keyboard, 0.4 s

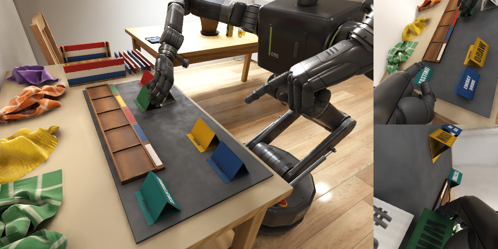R -115 356 669, -64 70 -33, 48 1 -88, 87, tips 15 -3 124, 21 102 126, 4 98 125, -12 95 122, -28 96 106. L 216 213 332, 8 100 -2, 98 -9 -20, 0, tips 26 -83 87, 27 -144 97, 5 -40 64, -10 -38 58, -21 -38 54. Base. Camera 1162, 1 58 81, 100 -2 0

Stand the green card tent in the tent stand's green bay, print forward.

R> a50 w69 x15
